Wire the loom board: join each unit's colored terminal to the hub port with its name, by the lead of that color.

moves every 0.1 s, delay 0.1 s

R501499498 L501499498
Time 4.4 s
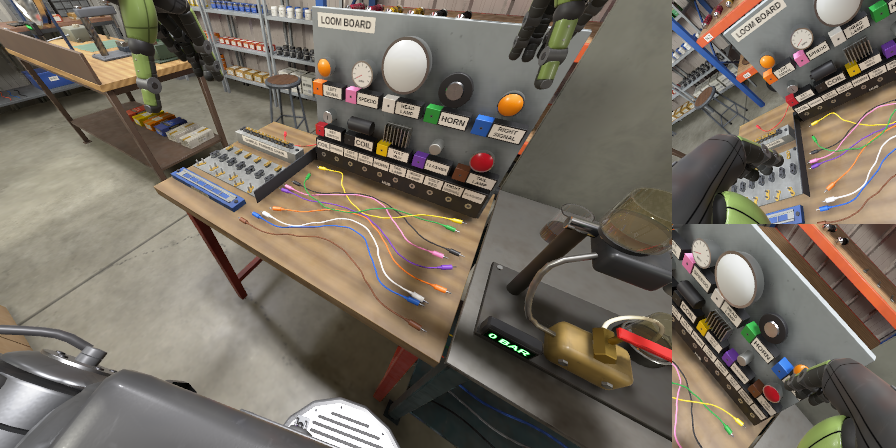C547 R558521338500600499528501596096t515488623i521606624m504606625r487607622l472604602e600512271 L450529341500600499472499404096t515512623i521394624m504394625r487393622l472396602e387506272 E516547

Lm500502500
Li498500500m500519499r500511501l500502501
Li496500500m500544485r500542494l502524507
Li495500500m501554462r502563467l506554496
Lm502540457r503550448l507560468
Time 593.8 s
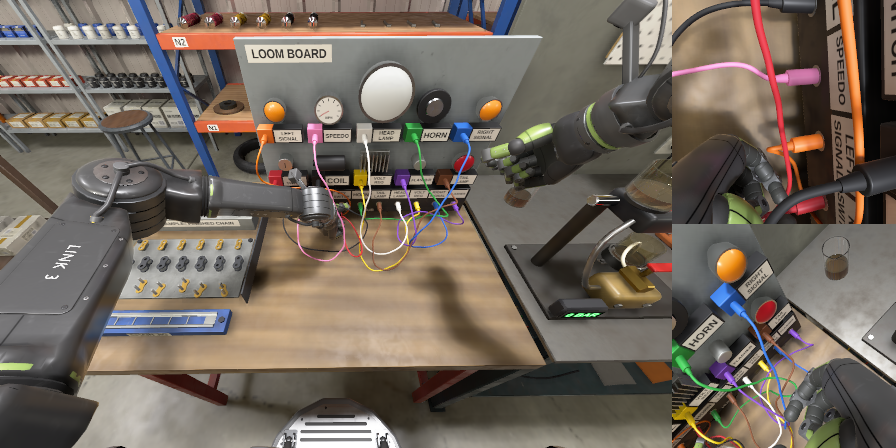C547 R560559340426560530567557548011t517528607i517565608m506544575r490540566l479539559e627531256 L505627379566538565550414500001t517466607i519443608m506457574r490460567l479461559e427556315 E500547

Lt500497500
Lt500497500
Lt500499499i500503499r500499499
Lt500499500i500500501
Lt500499499i500502500r500500499
Lt501496498i501503498m500500497r500500497l500499498
Li501504498l501500497
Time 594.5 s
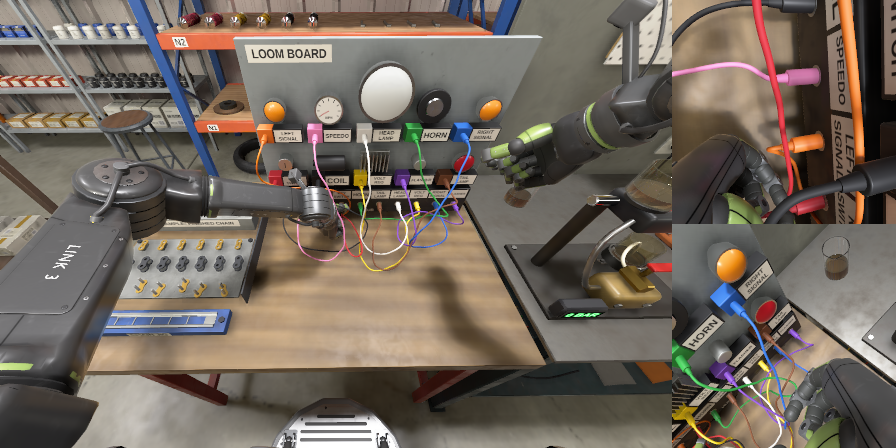C547 R560559340426560530567557548011t517528607i517565608m506544575r490540566l479539559e627531256 L505627379566538565550414500000t518462606i519445608m506457574r490460566l479461559e427556315 E500547

Lt500497499i500503499m500500497r500500497l501500497
Lt500498499i500502499m500500497r500500497l501500498
Lm500500497l500499498
Li500501499r500499498
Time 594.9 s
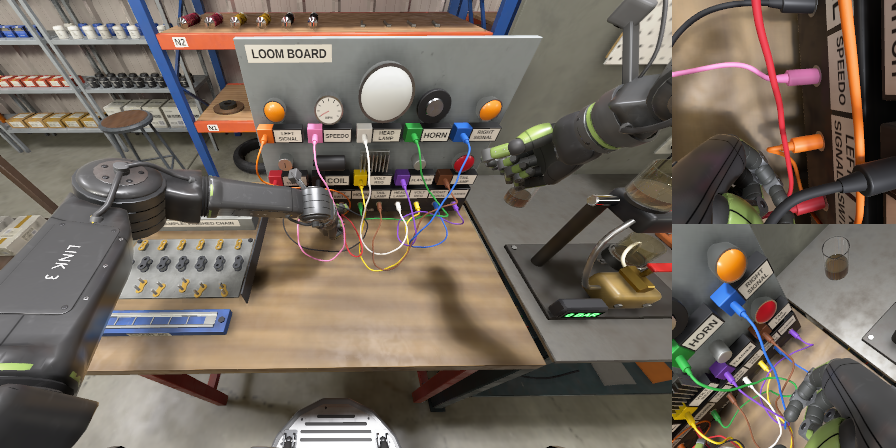C547 R560559340426560530567557548011t517528607i517565608m506544575r490540566l479539559e627531256 L505627379566538565550414500000t518462606i519446608m506456569r490460561l479460556e427556315 E500547

Lt500499500i500501500m500499500r500499500
L499499501m500500502r500500501l500500501
L499499506i500501500r500500502l500501502
L499499510m500500502r500500502
L500499509m500500502r500500502l500501502
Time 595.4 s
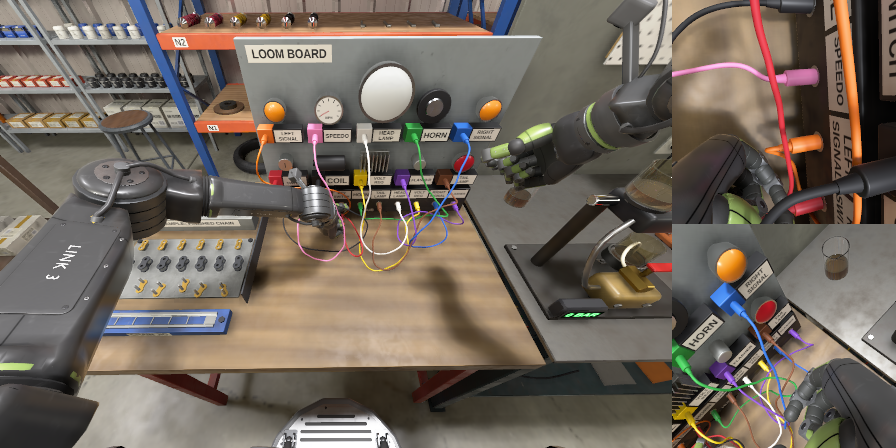C547 R560559340426560530567557548011t517528607i517565608m506544575r490540566l479539559e627531256 L505627380566539565550414501000t517462606i519445607m507457570r490459562l478460556e428556315 E500547

L499498509
L499499508t501497499i500502500l501500500
L499499509i501503499m500500498r499500498l501499498
L499499510t501496498i501504499m500500497r500500497
L498498510t501495498i501505499m500500497l500500498
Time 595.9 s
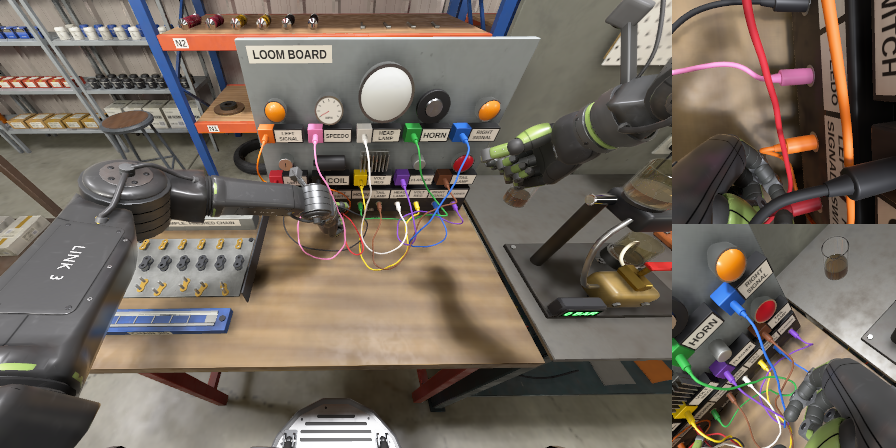C547 R560559341426560531567557548011t517528607i517565608m506544575r490540566l479539559e627531258 L505627382566539565550413501000t517463605i519445606m507457570r490459562l479460556e429557316 E500547

L498498510t501493498i500506499m500500497r500500497l500500498
Lt501493497i501507498m500500497l500499498
Lm500500497r500500497l501499498
Li501506498m500500497r500499497l500499498
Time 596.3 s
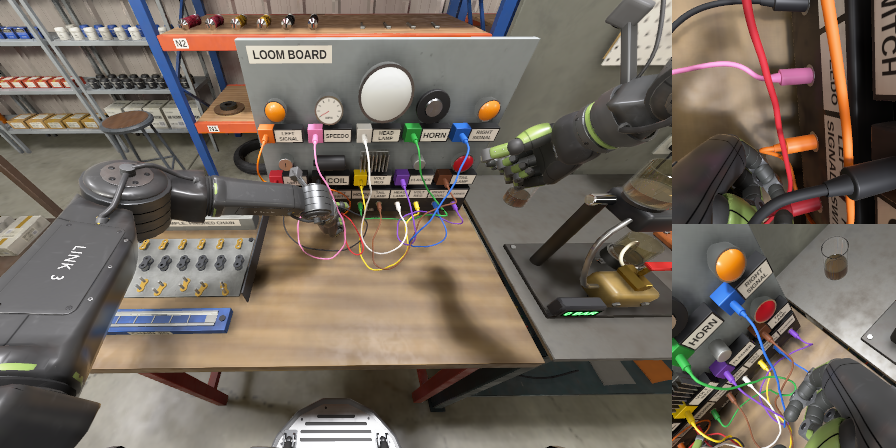C547 R560559341426560531567557548011t517528607i517565608m506544575r490540566l479539559e627531258 L505627382566539565550413501000t517463606i519445606m507456566r490459559l479460554e429557316 E500547

L498498508t502494498i501505499m500500499r500499499l500500499
L498498504t501499500i500499500m500500502r500500502l501500502
L499498502t501506502i499493501m500501507r500501504l500501504
Lt501509501i499490501m500501508r500501507l500501503
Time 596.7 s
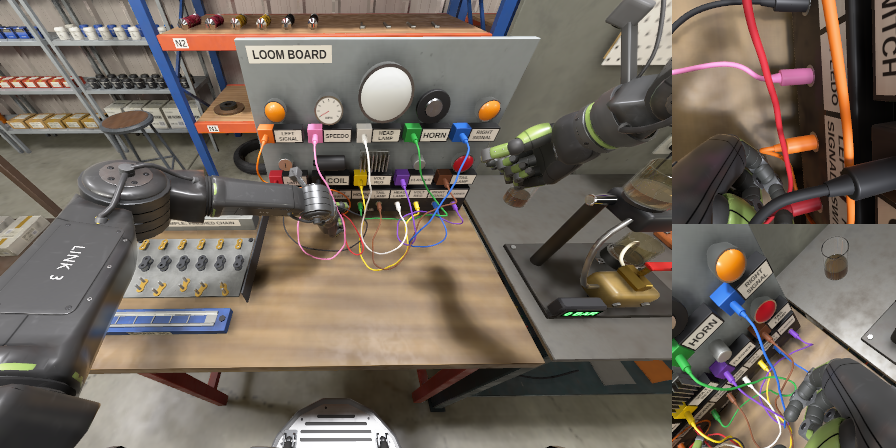C547 R560559341426560531567557548011t517528607i517565608m506544575r490540566l479539559e627531257 L505627381566538565550413500000t517462605i519445606m507457566r490459559l479459554e428556315 E500547

L498499501t500510502i498489502m500500504l501502503
Lt502509503i499492501m499499504r500500504l501501503
Lt501505502
Lt500500499
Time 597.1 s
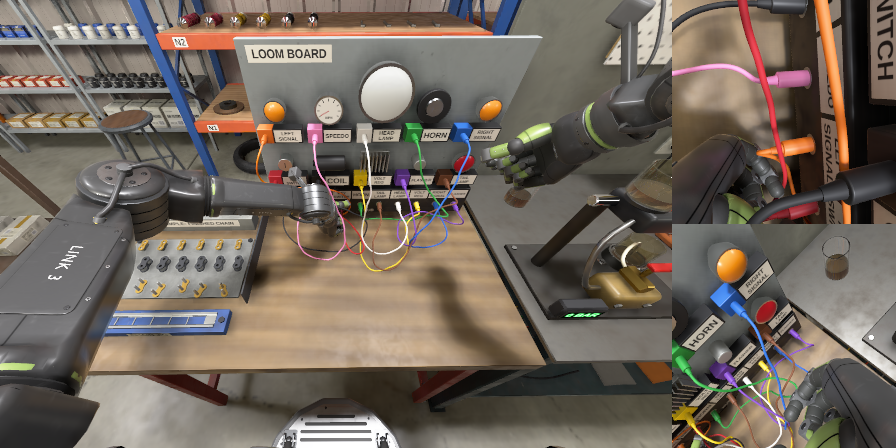C547 R560559340426560530567557548011t517528607i517565608m506544575r490540566l479539559e627531256 L504627381566538565550414500013t518473607i517433608m506457573r491460565l479461558e428556315 E500547

Lt500498499l500500501
Li500500501
Li499501501
Li500502501
Li500502500
